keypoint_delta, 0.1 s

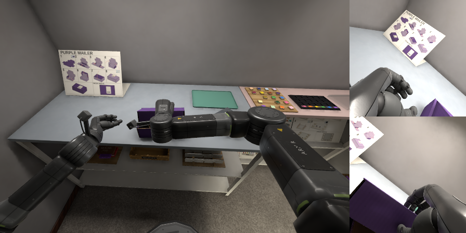R -55 422 454, -1 86 51, -2 -51 86, 34, tips 16 24 124, 21 73 125, 4 74 125, -12 71 122, -27 73 109. L -255 423 412, 53 44 72, 82 -7 -56, 23, tips 15 -28 124, 21 -66 126, 4 -66 125, -12 -66 121, -27 -69 109. Base. Head -8 40. Camera 1347, 1 70 72, 100 -1 0

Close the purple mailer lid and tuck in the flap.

R501538473498477550499466529t500503500i500497500m500498500r500498499l500498500 L500500500496500503504499497t500500500m500499500r500499500l500501500 B500500500
